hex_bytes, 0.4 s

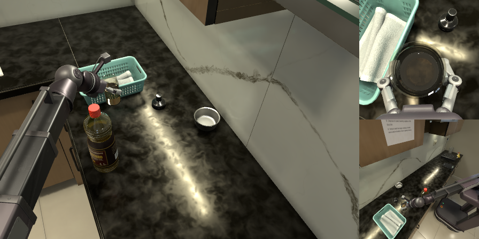R -194 674 757, 46 67 58, 78 0 -63, 52. Camera 805, 4 74 68, 100 -5 0

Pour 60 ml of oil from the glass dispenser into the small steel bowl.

9777FB6A4800800800661
